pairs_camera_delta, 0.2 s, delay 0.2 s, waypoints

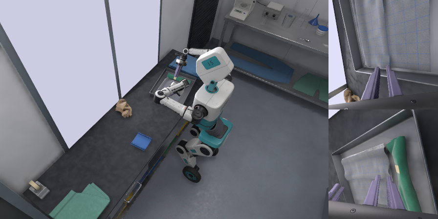R 118 -334 2275, -35 85 39, 64 -9 76, 18. L 29 -135 2118, -56 32 77, 72 64 27, 18. Base. Camera 1639, 6 -62 -78

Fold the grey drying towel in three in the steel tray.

R: position x=+10 y=+9 z=-8 rotation rx=+1.0 ry=+9.6 rz=+4.8 grip=+3 | L: position x=+16 y=+1 z=-4 rotation rx=-2.2 ry=+3.6 rz=-3.0 | base forward=+0 left=+0 turn_left=+0.0
